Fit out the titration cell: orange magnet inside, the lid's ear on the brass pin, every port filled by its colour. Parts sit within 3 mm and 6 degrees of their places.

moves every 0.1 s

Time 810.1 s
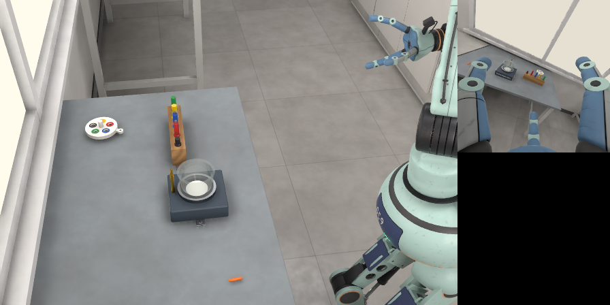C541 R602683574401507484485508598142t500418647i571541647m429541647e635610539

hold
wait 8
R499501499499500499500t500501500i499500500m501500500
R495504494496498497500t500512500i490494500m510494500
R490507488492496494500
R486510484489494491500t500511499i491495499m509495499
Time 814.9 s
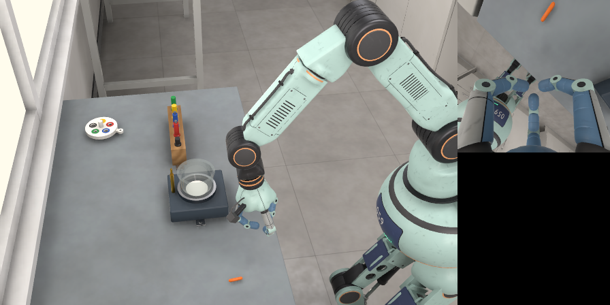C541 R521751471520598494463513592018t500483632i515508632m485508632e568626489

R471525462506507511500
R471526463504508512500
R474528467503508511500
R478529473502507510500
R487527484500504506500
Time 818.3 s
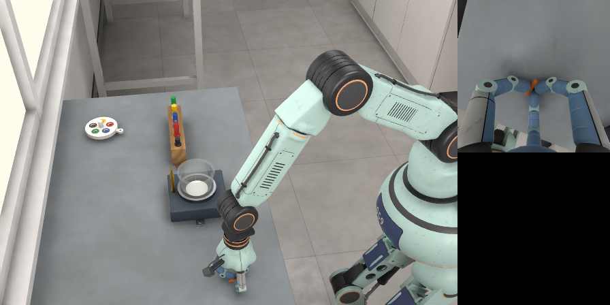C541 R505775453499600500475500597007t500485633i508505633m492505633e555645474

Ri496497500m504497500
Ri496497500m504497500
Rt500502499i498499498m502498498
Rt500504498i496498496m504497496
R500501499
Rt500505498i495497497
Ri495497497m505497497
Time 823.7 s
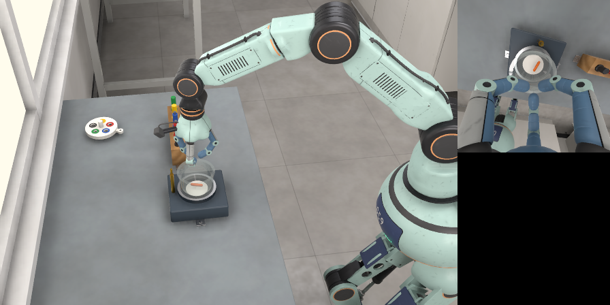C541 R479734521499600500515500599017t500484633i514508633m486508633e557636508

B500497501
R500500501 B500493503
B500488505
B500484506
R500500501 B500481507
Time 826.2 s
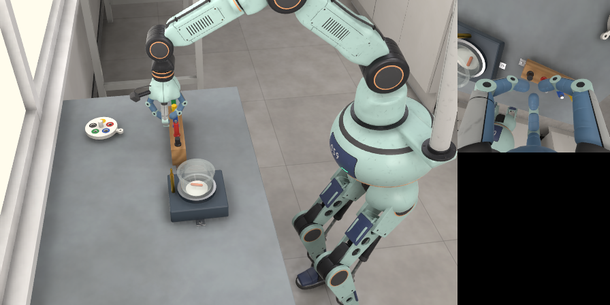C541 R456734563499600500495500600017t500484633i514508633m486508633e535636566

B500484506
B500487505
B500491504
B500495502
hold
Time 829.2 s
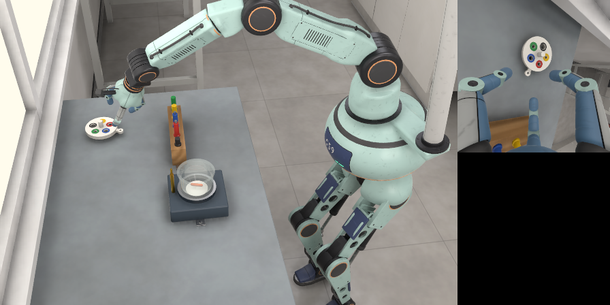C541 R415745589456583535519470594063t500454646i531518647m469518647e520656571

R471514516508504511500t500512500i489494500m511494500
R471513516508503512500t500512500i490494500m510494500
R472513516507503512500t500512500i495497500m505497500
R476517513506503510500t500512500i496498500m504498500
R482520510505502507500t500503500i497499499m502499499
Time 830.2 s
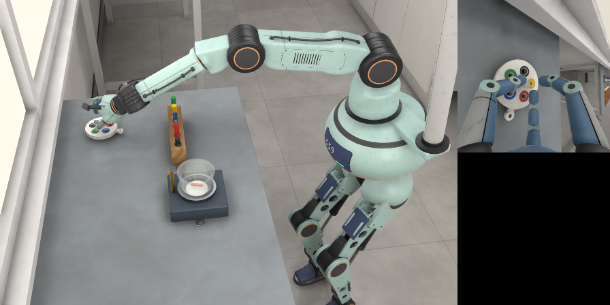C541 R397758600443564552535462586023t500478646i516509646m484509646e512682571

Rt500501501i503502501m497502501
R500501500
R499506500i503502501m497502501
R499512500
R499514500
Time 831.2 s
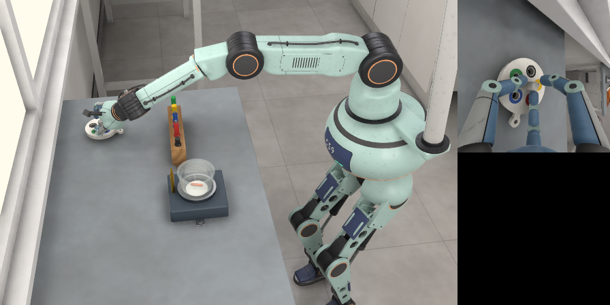C541 R397764600443564552535462586026t500479647i518510646m482510646e511688572

Rt500505500i496498500m504498500
hold
Rt500505500i496497500m504498500
Rt500505500i496497500m504498500
Rt500505500i496497500m504498500
Rt500500499i495498500m502499500
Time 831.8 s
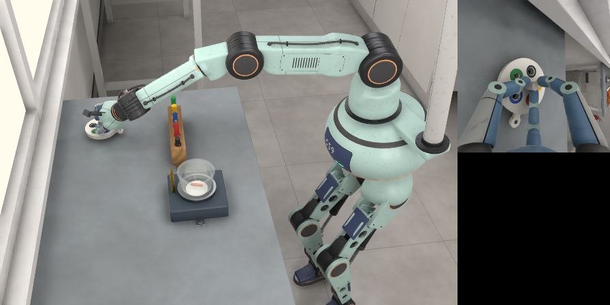C541 R397764600443564551535462586014t500486647i513508647m486508647e511688572

Rt500505497i494496496m506496496
Rt500514492i483490489m517490489
Rt500522488i474485480m526485481
Rt500523487i473485479m527484480
R501498500
R502488498500499499500t500521488m526483480
R504477495501497498500
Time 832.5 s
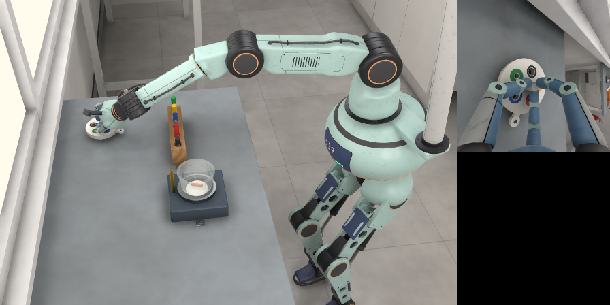C541 R397763600443564551534462586010t500488646i511507646m488508646e512685572

R511473488501492496500
R520476482502487493500
R524482479502484493500
R526486477501483493500
R527488477501483493500
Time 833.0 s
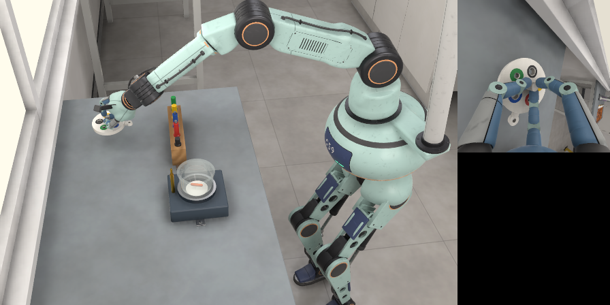C541 R407751590439569539509457590010t500487646i510506645m488507646e518662570

R527488477501483494500
R527488477500483495500t500521487i475485481
R527488476500482495500
R528488476499482496500
R529488475499481496500
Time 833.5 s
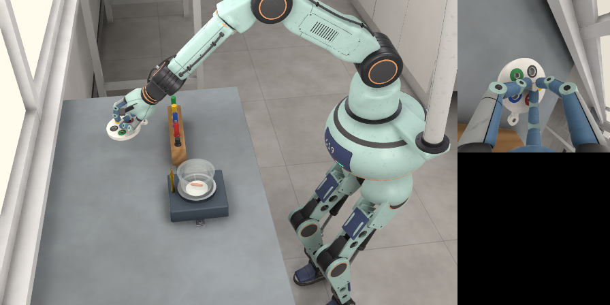C541 R421745576435574519475456586010t500487646i510506645m488507646e528643569

R528488476499481497500
R528488476498482498500
R529488475498482498500
R529488475498481499500
R530489474498481499500
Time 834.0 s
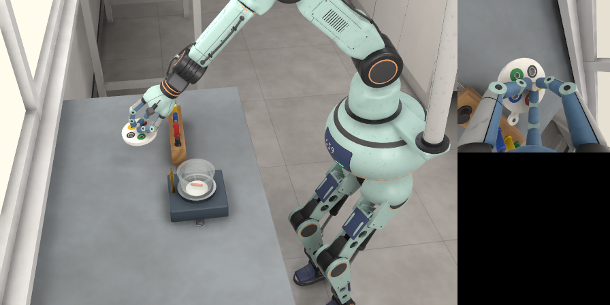C541 R436738562436576495446459573010t500487646i510506645m488507646e538630569

R530489475497481499500
R529489475497481499500
R528489476497482499500
R528489475497481500500
R527489475496481500500
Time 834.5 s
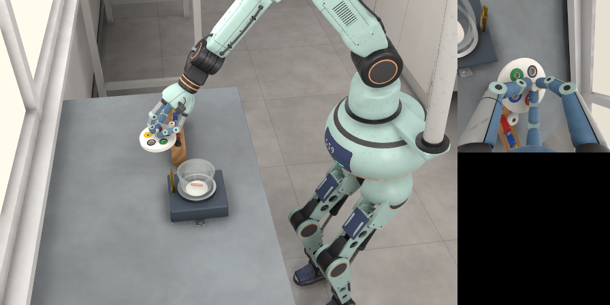C541 R451732548442576470423462552010t500487646i510506645m488507646e548622570

R526488475496482501500
R526488476496482501500
R526488475496481501500
R526488475496481501500
R525488476496481501500
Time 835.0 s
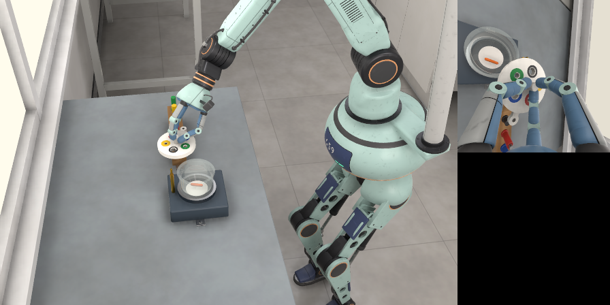C541 R465726535453573449411463528010t500487646i510506645m488507646e554618570

R525490476495482501500t499521487i476484481m527483479
R523496477495482501500
R521503479496484501500
R514512487497489501500
R505516495
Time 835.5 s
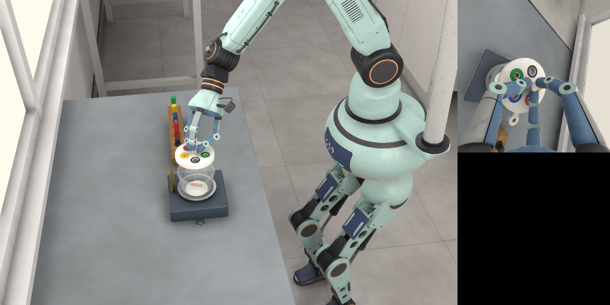C541 R478725522470568433407462503010t500487646i510506645m488507646e553618569

R501512499
R500505500500499500500
R500500500
hold
hold
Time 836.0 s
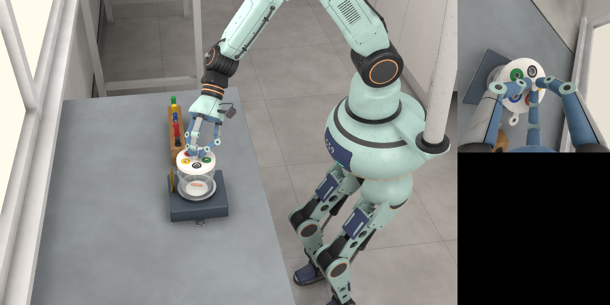C541 R478729521472567431408462500010t500487646i510506645m488507646e551620569

R499500500502499499500
R498501500505497498500
R498505500504498499500
R499508500
R500510500
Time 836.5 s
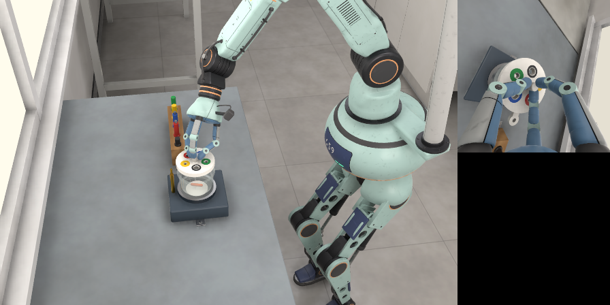C541 R478731521475571434407463496010t500487646i510506645m488507646e549621569

R500509500
R501510500
R501510500
R500509500
R500507500
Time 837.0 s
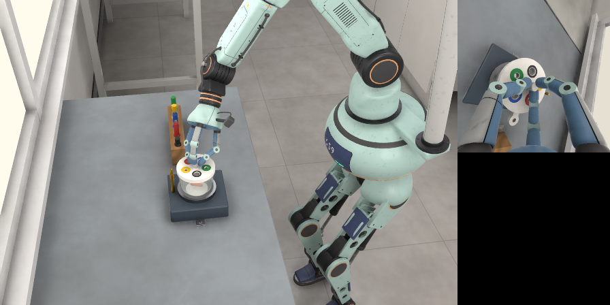C541 R478737521475571434407463496010t500487646i510506645m488507646e546624568

R500505500
hold
hold
R500500500t499511494i487492492m514490491
R500499500t500499500i499500500m501500500
R500498500t500498500i502501500m498501500
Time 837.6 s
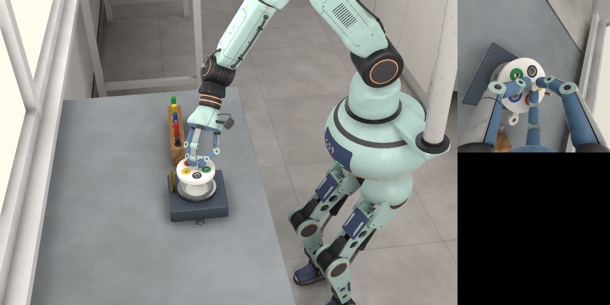C541 R478738521475571434407463496013t500485646i511507646m487508646e545624568

R500496500t500497500i503502500m497502500
R500489500t500495500i505503500m496503500
R500482499499500501500t500494500i505503501m495503500
R501479499498500506500t500496500m497501500
R501481500497501511500i503501500
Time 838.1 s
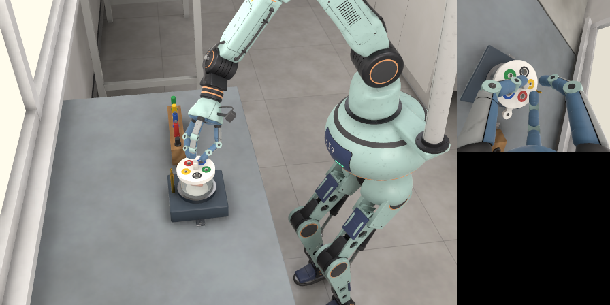C541 R478730521471568433409458497025t500479646i517510646m482511646e550621569

R501487500498502515500i502501500
R501495499500502517500
R501499499502502518500
R501500500504502518500
R501500500507502517500
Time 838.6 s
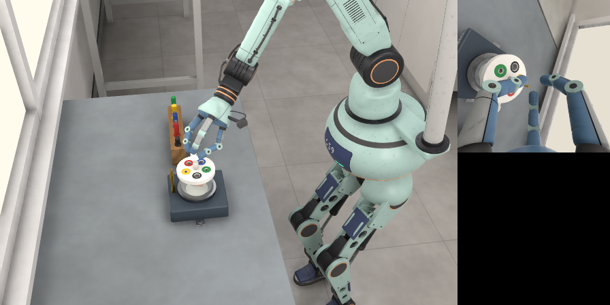C541 R478727521449557436427432498026t500479646i518510646m482510646e555618568

R501499500509502516500
R501499499510502515500
R501500499511502514500
R500500499513501513500
R500499499514501512500
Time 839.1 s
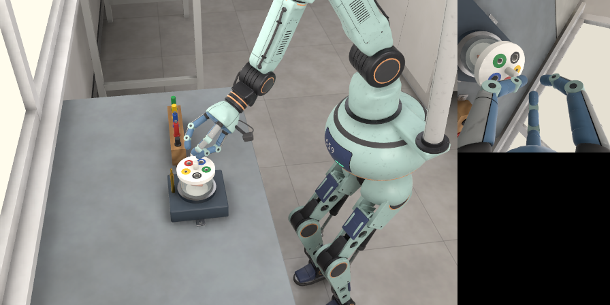C541 R478727521434554448444418485026t500479646i518510646m482510646e558616564

R501499499514501511500
R501499500515501511500
R500499500516500510500
R500499499516500508500
R501499499517501507500
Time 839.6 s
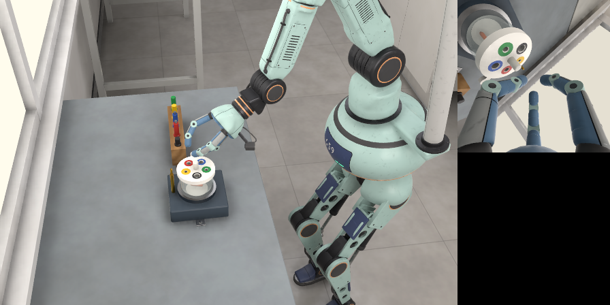C541 R478726520423554465461417460026t500479646i518510646m482510646e561615560

R501499499517501506500
R500499499518501506500
R500499499518501505500
R500500499518501503500
R500499499518501501500
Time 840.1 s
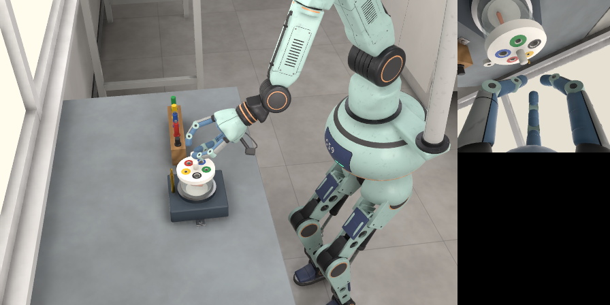C541 R479726520419555482466430437026t500479646i518510646m482510646e564615555

R500499499519501499500
R500499499518500498500
R500502499518500496500
R500505499516501495500
R500512499511501495500
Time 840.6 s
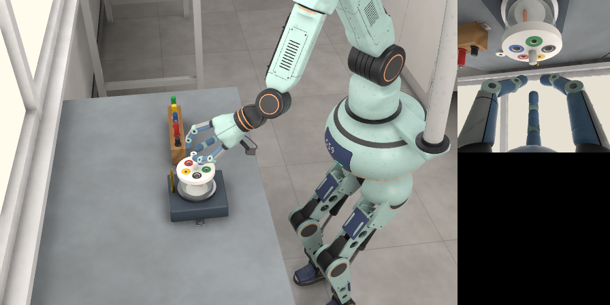C541 R479727520422563503462457418026t500479646i518510646m482510646e564616551

R500516500506500497500
R500512500
hold
hold
hold
R500504500
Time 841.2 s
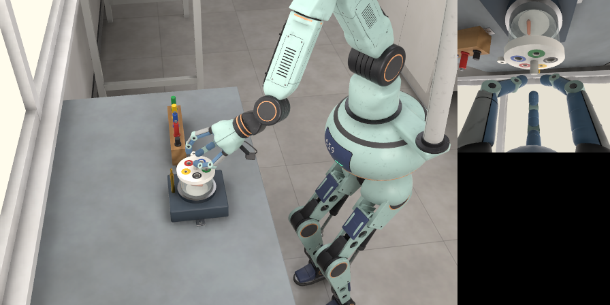C541 R479732520423564505462461416026t500479646i518510646m482510646e562619548

R501509499
R501511499
R501511499
R500510500
R500508500
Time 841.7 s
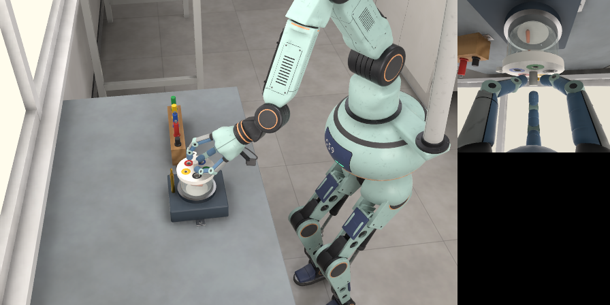C541 R479737519423564505462461416026t500479646i518510646m482510646e559622546

R500505500
hold
hold
Rt500504500i496498500m504498500
hold
Ri496498500
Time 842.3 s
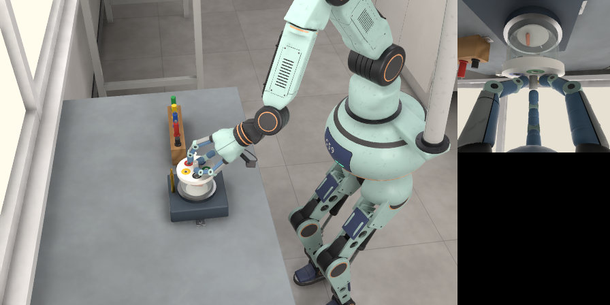C541 R479738519423564505462461416019t500483646i516509646m484509646e558623545

Rt500504500i496498500m504498500
Rt500504500i496498500m504498500
Rt500502500i496498500m504498500
Ri499499499m501499499
Rt500509495i488493493m511493493
Rt500518490i479487485m521488485
Rt500523486i473484479m527484479
R500498500t500521487m526485480
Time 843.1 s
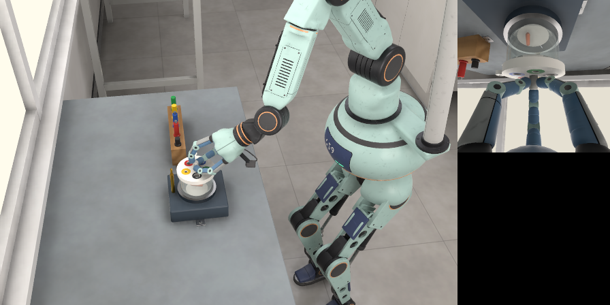C541 R479738519423564505462461416010t500486645i511507645m489506645e558622545

R500488500501498501500t500521488m525485482
R500477500501496502500
R501478501502491505500
R501486502503486507500
R500493502502483507500
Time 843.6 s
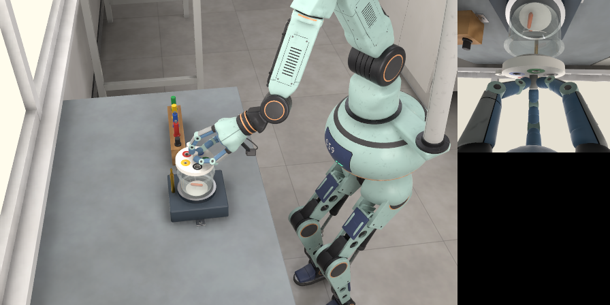C541 R479730519419558494479462410010t500486645i511507645m489506645e562618550

R499496502501482506500
R499497502499481506500
R500497502498481505500
R500497502497482503500
R500497502496481502500
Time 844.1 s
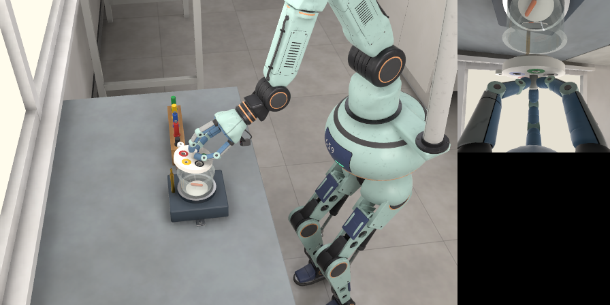C541 R479728520421550465513459410010t500486645i511507645m489506645e560617557

R499497502495481501500
R499498502495481500500
R499497502496481499500
R498497502497480498500
R498497502498481498500
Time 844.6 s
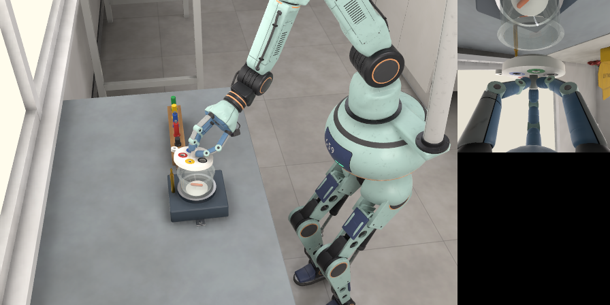C541 R478726521439548437543453423010t500486645i511507645m489506645e554618565

R498497502499480498500
R498497501501481498500
R498497501503481499500i475484480m524486482
R499497500504481499500
R499497501505481499500
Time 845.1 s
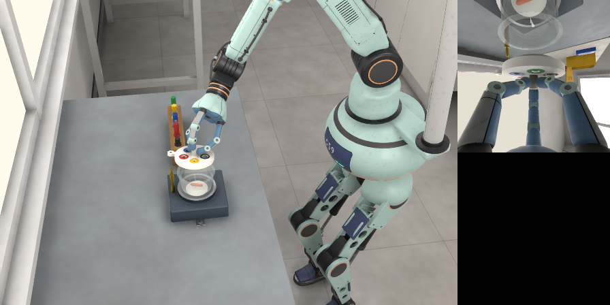C541 R478725521465553422566454440010t500486645i511506645m489506645e549621571

R499497501506482500500
R499497500508482500500
R499499500510483500500
R498502500510485501500
R499509500507489501500
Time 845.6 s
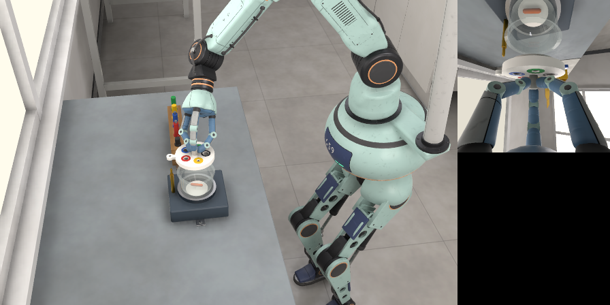C541 R477725521488565425582463456010t500486645i511506645m489506645e546623571

R500515500504492500500
R500511500502496500500
hold
hold
hold
